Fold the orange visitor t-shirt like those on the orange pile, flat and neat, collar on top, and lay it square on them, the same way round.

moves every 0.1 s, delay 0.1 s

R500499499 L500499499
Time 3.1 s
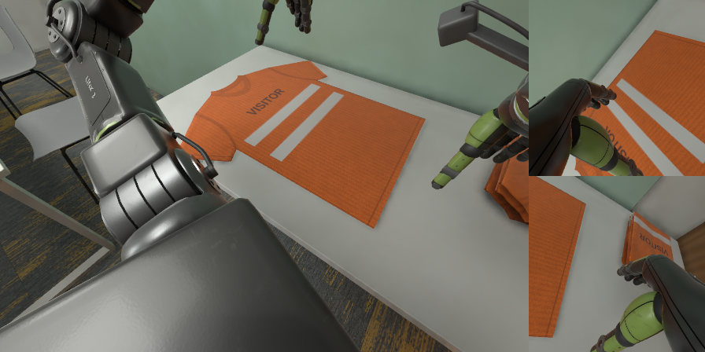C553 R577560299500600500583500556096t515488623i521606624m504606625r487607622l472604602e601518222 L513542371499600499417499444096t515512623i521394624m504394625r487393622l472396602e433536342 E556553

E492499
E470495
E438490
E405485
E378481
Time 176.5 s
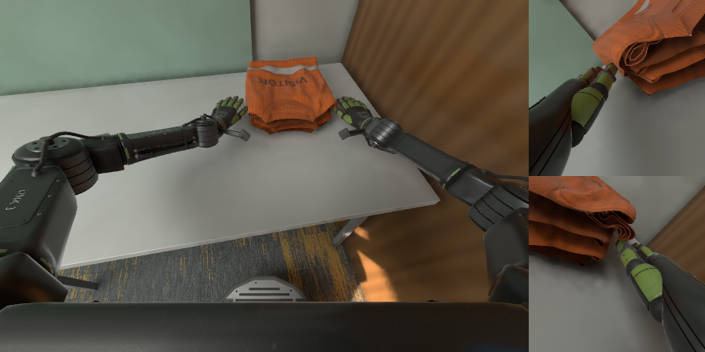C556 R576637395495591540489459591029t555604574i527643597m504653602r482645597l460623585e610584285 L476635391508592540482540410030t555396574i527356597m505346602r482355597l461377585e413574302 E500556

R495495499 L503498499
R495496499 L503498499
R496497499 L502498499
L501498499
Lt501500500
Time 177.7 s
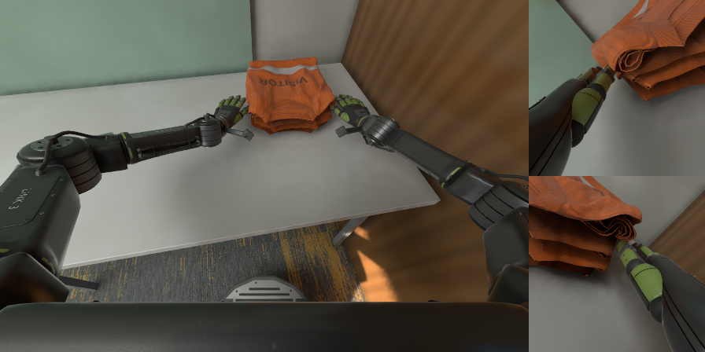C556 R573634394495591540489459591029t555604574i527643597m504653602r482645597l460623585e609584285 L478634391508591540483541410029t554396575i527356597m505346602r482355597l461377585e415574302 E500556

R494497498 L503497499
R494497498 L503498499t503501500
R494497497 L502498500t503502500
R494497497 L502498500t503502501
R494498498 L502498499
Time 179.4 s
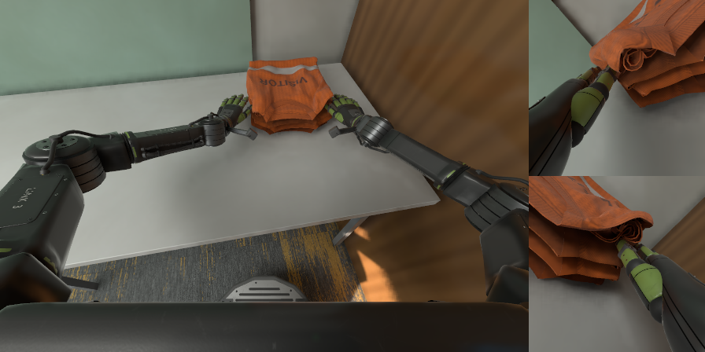C556 R568633392495591541489459591029t555604574i527643597m504653602r482645597l460623585e610585284 L480633391508591540482541411030t556397574i527356597m505346602r482355597l461377585e416574303 E500556

R501499489 L496499498
R502499489 L494499498
R504499491 L492499498
R505500492 L490499498
R504500494 L490499498e494495499
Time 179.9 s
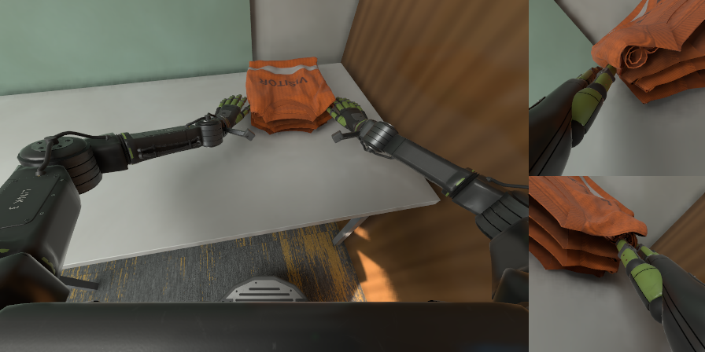C556 R569633387495591541490459591029t556604574i527643597m504653602r482645597l460623585e613585280 L478633391508591540482541411029t556396574i527356597m505346602r482355597l461377585e413574302 E500556

R505499496 L491499497e495496499
R507498497 L491499497
R507498498 L492499497
R508499498 L493499497
R509498499 L493498497
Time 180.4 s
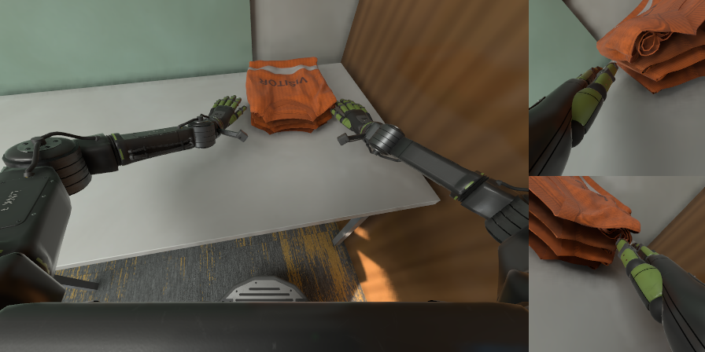C556 R573633386494591540490459591029t556604574i527643597m504653602r482645597l460623585e615584279 L474633390508591540482541411029t556396574i527356597m505346602r482355597l461377585e411573301 E500556

R510498499 L493498497
R510498499 L493498497
R511498500 L493498497
R511498501 L494498496
R510498501 L496498496
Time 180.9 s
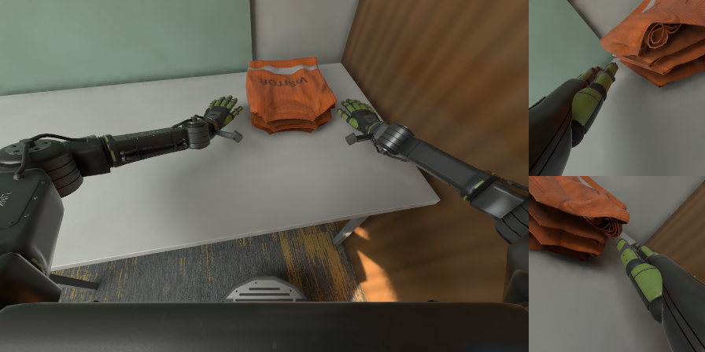C556 R578633386495591540489459591029t556604574i527643597m504653602r482645597l460623585e617582277 L470633389508591540482541411029t556396574i527356597m505346602r482355597l461377585e408573299 E500556

R507498500 L497498497
hold
hold
hold
R498491504 L499492498
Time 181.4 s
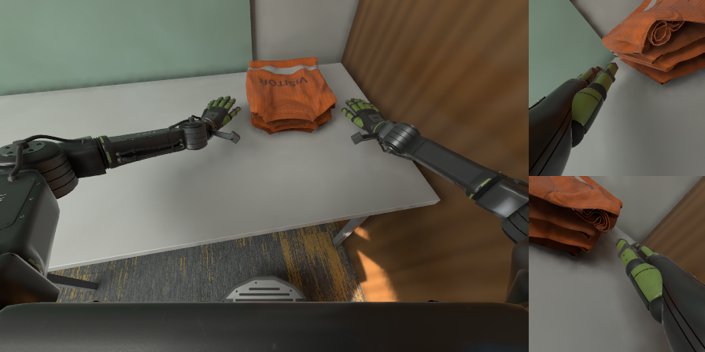C556 R582633386495591540490459591029t556604574i527643597m504653602r482645597l460623585e618581277 L469633388508591540482541411029t556396574i527356597m505346602r482355597l461377585e406573298 E500556

R495483508500500499500 L498484497
R491474511 L496475495
R488469511 L494471492e489481498
R485465506 L493469490501499499500e488483496
R482466499499499499500 L493471488502498499500e487485494
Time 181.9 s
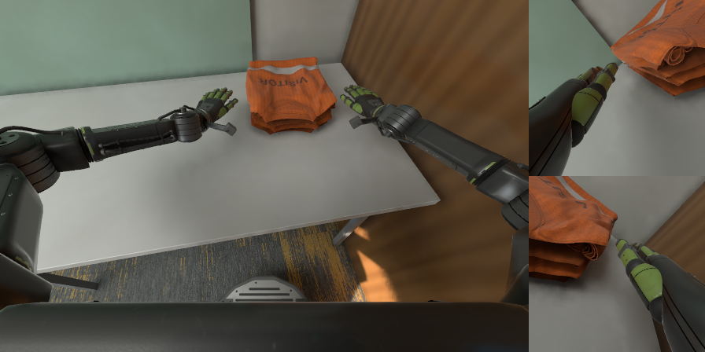C556 R578621391495591540489460591029t555604574i527643597m504653602r482645597l460623585e616576281 L467622386508591541483541411029t556396574i527356597m505346602r482355597l461377585e402567297 E500556

R479467496 L493471485502497500500
R475468495499500500500 L492472483502497500500
R471469495498500500500 L491473482502497500500
R469471495 L490476480501497500500
R469474494499500500500 L490477480501497500500
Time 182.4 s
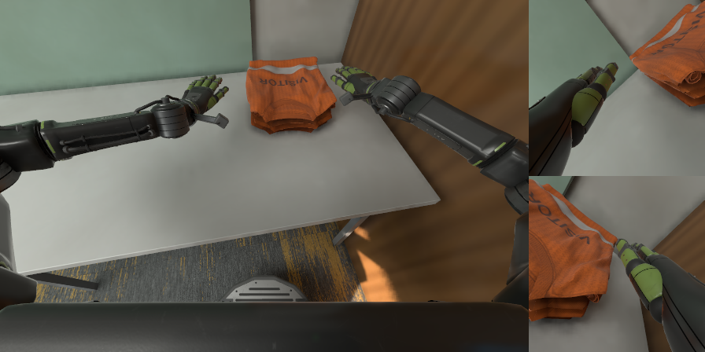C556 R565604390496592538488462592029t556604574i527643597m504653602r482645597l460623585e615570286 L463607377506589545488545412029t556396574i527356597m505346602r482355597l461377585e395560292 E500556

R470476493499500500500 L489479480502497500500
R471478492498499500500 L489480480501497500500
R472480489498499500500 L489481480501497500500
R473481485498499500500 L489481480501496500500e489491488
R473481482499498499500 L488482479500496500500e490489488
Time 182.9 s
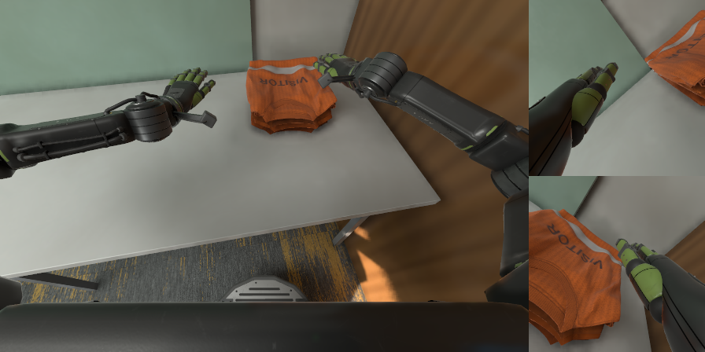C556 R549593385495593535488464593029t556604574i527643597m504653602r482645597l460623585e610567292 L457596367504588547493548412029t556396574i527356597m505346602r482355597l461377585e387556285 E500556

R473482479499498499500 L488483478500497500500
R473484476498499500500 L487485477501497500500
R473485473498499500500 L487485477501497500500
R473486471498498500500 L487486477500497500500
R472488469 L486487476500497500500
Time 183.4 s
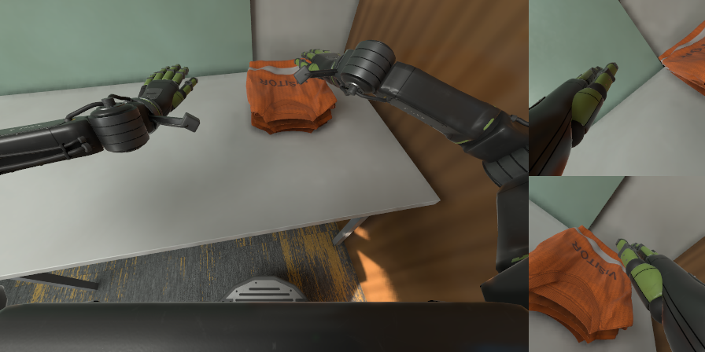C556 R533584371495594532485467593029t556604574i527643597m504653602r482645597l460623585e606563297 L449587354501587549499549413029t556396574i527356597m505346602r482355597l461377585e380552275 E500556

R474490469498499499500 L486488477501497500500
R479492474 L488491481501497500500
R485495481499499500500 L492494486
R492498489 L497497492
L500498497
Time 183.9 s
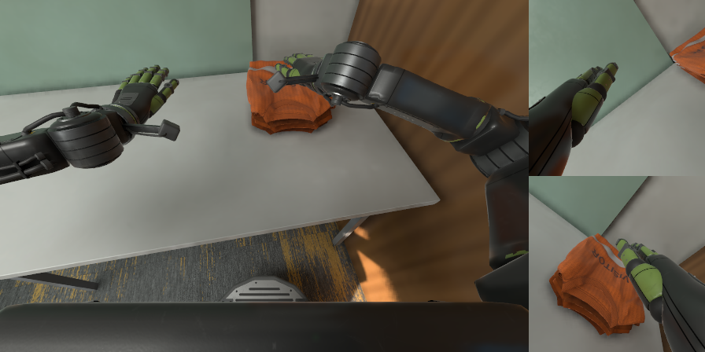C556 R523581360495595531483469594029t556604574i527643597m504653602r482645597l460623585e602562301 L444584346499587550503550413029t556396574i527356597m505346602r482355597l461377585e376551267 E500556

hold
hold
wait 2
R502498499
L502499499
hold
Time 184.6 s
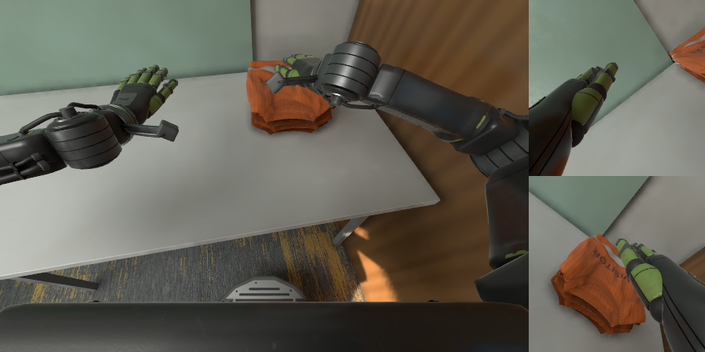C556 R523581360495595530483469594029t556604574i527643597m504653602r482645597l460623585e601562301 L444584346499587550503550413029t556396574i527356597m505346602r482355597l461377585e376551266 E500556

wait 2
Lt503502501i499502502
Lt519519512i498510511m500507507r500502503
Lt521548530i496519518m499519515r502511511l501503504
Lt499575544i496527521m499534520r504524519l505507509
Lt455588538i497526516m500534515r504529518l509513513
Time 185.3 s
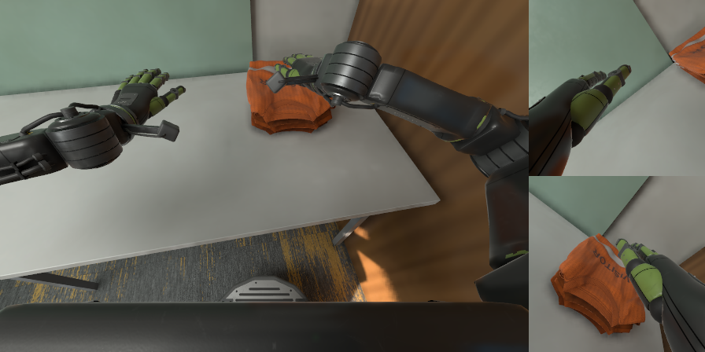C556 R523581360495595530483469594029t556604574i527643597m504653602r482645597l460623585e601562301 L444584346499587550503550413047t576428596i524371611m504361614r484363605l461379587e376551267 E500556

Lt442568519i498518509m500523508r503524512l509514512
Lt461539503i499509504m500513502r502514505
Lt485517496l503506504
Lt492506498
Ll501501501
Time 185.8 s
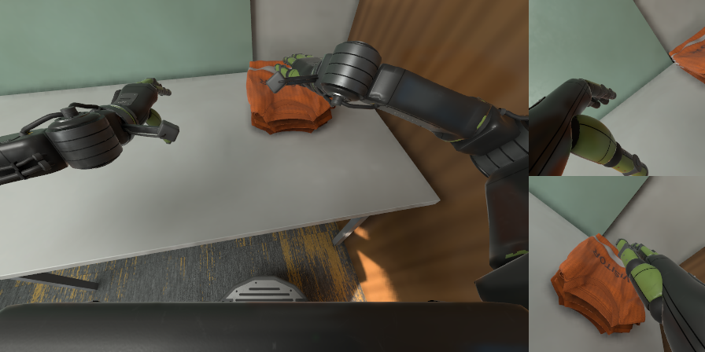C556 R523581360495595530483469594029t556604574i527643597m504653602r482645597l460623585e601562301 L444584346499587550503550413096t521510624i521394624m504393625r488392621l471395601e376551267 E500556

Rt509494503i499496504m500499501 Lt496501500
Rt522470519i498488513m500489510r501495505l500499501
Rt515441537i496473522m500474518r503486513l503496505
Rt483418544i496472519m500469517r504471520l507490511
Rt445416531i497480512m500471512l509488512
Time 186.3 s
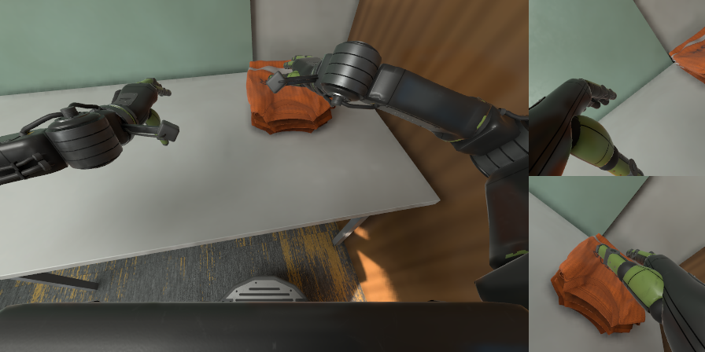C556 R523581360495595530483469594045t576575594i524630611m504640613r484639604l461621587e601562301 L444584346499587550503550413096t515512623i521394624m504394625r488392621l472396602e376551267 E500556

Rt449447513i498488506m500480506r502483508l508487511
Rt470470499m500488502r501488505l505492506
Rt489487497r501492503l502495503
Rt493494498m500498500
hold
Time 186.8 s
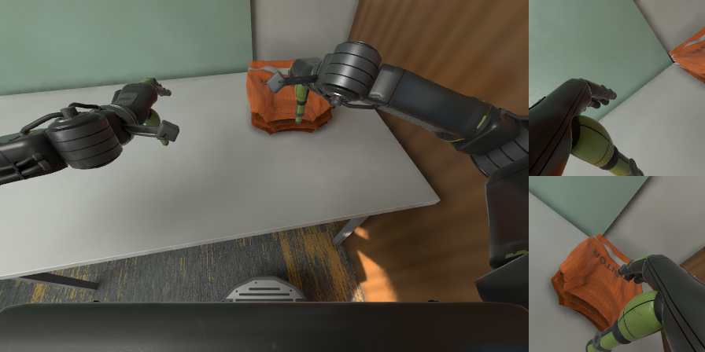C556 R523581360495595530483469594096t521490624i521606624m504607625r487608621l471605602e601562301 L444584346499587550503550413096t515512623i521394624m504394625r488392621l472396602e376551267 E500556

Rl501498501
Rt499500500
hold
hold
hold
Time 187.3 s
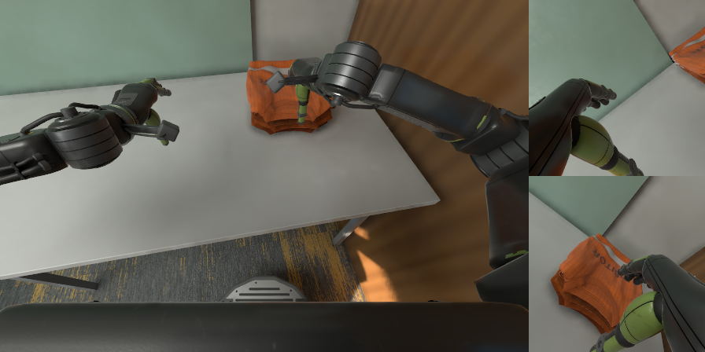C556 R523581360495595530483469594096t516488623i521606624m504606625r487607621l472602603e601562301 L444584346499587550503550413096t515512623i521394624m504394625r488392621l472396602e376551267 E500556

hold
hold
hold
hold
hold
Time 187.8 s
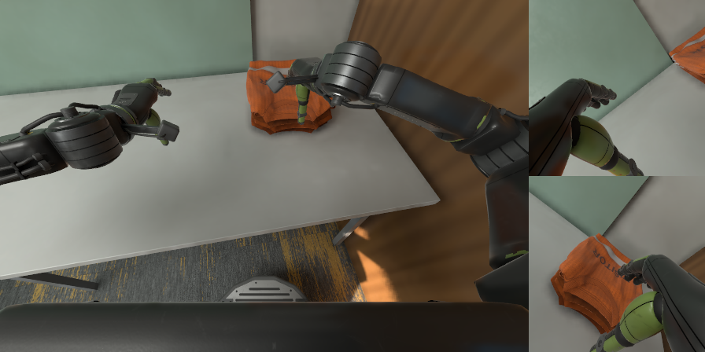C556 R523581360495595530483469594096t516488623i521606624m504606625r487607621l472602603e601562301 L444584346499587550503550413096t515512623i521394624m504394625r488392621l472396602e376551267 E500556

done
